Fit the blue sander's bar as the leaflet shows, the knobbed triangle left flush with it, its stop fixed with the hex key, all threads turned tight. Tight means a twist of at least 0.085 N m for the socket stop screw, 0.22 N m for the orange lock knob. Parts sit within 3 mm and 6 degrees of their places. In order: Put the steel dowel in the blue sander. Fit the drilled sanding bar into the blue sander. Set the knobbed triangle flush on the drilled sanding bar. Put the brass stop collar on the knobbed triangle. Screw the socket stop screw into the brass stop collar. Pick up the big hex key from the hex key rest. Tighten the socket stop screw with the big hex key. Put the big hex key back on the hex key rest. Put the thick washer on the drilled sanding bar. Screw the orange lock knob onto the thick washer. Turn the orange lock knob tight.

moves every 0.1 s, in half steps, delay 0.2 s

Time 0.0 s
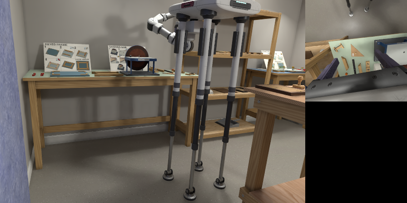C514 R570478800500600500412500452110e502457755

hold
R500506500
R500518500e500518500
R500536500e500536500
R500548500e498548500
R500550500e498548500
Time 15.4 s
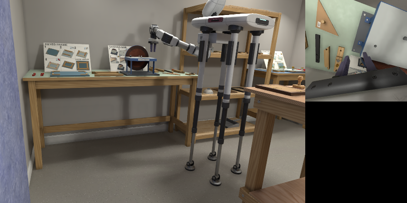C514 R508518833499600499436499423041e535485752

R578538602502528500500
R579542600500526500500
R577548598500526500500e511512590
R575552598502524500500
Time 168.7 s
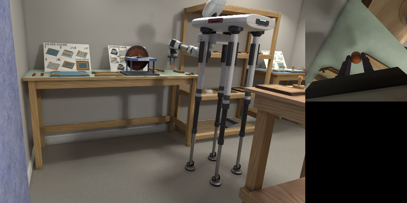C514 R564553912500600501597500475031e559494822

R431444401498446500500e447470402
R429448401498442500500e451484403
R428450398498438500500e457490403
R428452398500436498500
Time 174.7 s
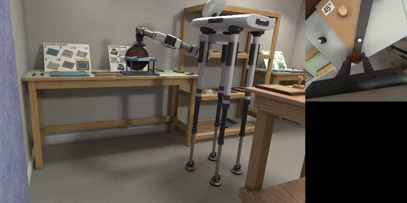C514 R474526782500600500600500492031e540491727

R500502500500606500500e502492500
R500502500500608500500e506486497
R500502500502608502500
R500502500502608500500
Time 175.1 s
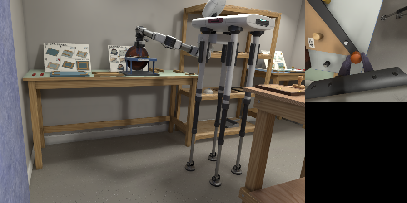C514 R474527782500600500565500424031e540491727

R500500500500608500500
R500500500500608500500
R500500500502600500500
R500500500502564500500
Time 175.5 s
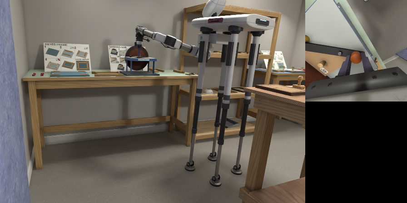C514 R474527782500600500491500400031e540492727

hold
R500500500502504500500
hold
R500500500500500500510
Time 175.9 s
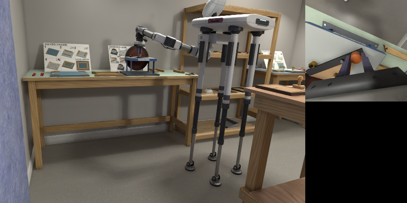C514 R474527782500600500446500416031e539493727

R500500500500500500508
hold
hold
R500500500500492500500
R500500500500454500500
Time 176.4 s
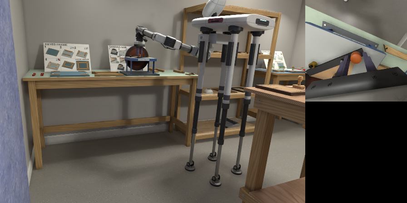C514 R474527782500600500446500416040e539493727

R500500500500412500500
R500500500500392500500
R500500500500388500500
R500500500500386500500
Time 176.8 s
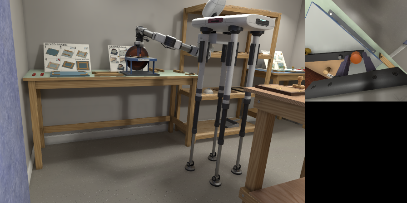C514 R474527782500600500486500401039e540492727

R500500500500386500500
R500500502500386500500
R500500500500386500500
R500500500502388500500
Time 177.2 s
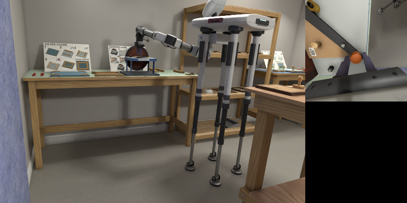C514 R474527782500600499555500417039e540490727

R500500500502388500500
R500500500500386500500
R500500500500386498500
R500500500500386500500
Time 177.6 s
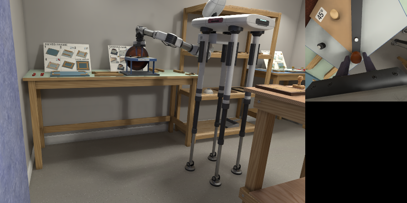C514 R474527782500600500600500495039e541487726

R500500500500386500500
R500500500500388500500
R500500500500388500500
R500498502500386500500e510476505
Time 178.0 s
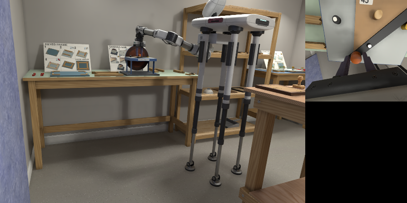C514 R474527782500600500570500571039e542484727

R500500500500386500500
R500500500500388500500e502496502
R500500500500388500500
R500500500500386500500
